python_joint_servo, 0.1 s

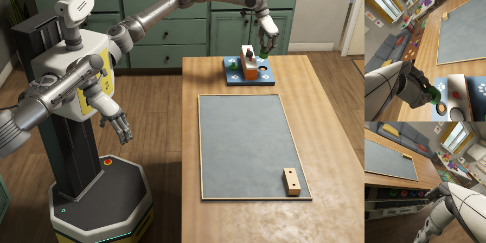R joints 94 82 -52 144 -90 99 -85, 378 -218 196, 0 0 -100, 98 -21 0, 104, tips 9 -10 133, 25 112 135, 7 113 135, -11 113 131. L joints 94 89 -94 71 120 -62 -32, 650 626 162, -6 12 -99, -89 45 11, 11, tips 16 -37 134, 26 -64 136, 7 -64 135, -11 -47 60. Torso joints 557. Base. Camera 1056 -998 1052, -36 68 -63, 89 45 -2
right.servo_j([1.638, 1.431, -0.912, 2.514, -1.569, 1.724, -1.488])
right.gripper.move(0.104)
right.move_thumb(0.009, -0.010, 0.133)
right.move_index(0.025, 0.112, 0.135)
right.move_middle(0.007, 0.113, 0.135)
right.move_ring(-0.011, 0.113, 0.131)
left.servo_j([1.637, 1.552, -1.633, 1.241, 2.095, -1.076, -0.556])
left.gripper.move(0.011)
left.move_thumb(0.016, -0.037, 0.134)
left.move_index(0.026, -0.064, 0.136)
left.move_middle(0.007, -0.064, 0.135)
left.move_ring(-0.011, -0.047, 0.060)
torso.move(0.557)
base.move(0.000, 0.000, 0.000)

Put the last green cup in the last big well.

right.servo_j([1.639, 1.432, -0.912, 2.512, -1.567, 1.725, -1.490])
left.servo_j([1.579, 1.536, -1.681, 1.181, 2.138, -1.007, -0.636])
left.gripper.move(0.000)
left.move_thumb(0.017, -0.050, 0.130)
left.move_index(0.024, -0.056, 0.133)
left.move_middle(0.006, -0.058, 0.133)
left.move_ring(-0.011, -0.046, 0.060)
